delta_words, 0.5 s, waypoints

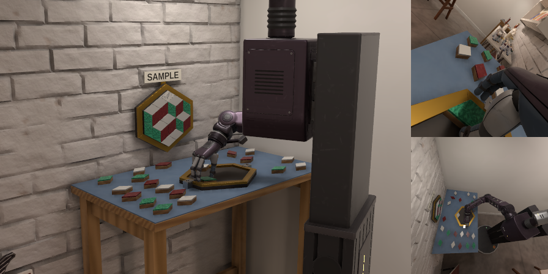R -5 461 1525, -12 99 -10, -70 -15 -69, 49, tips 12 9 105, 20 70 106, 6 70 106, -8 34 55, -18 33 49. Base. Camera 494, 0 21 98, 100 0 0

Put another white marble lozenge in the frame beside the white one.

R right 1 up 27 away 5 close 1t500500500i500500500m500500500r500500500l500500500 B500500500
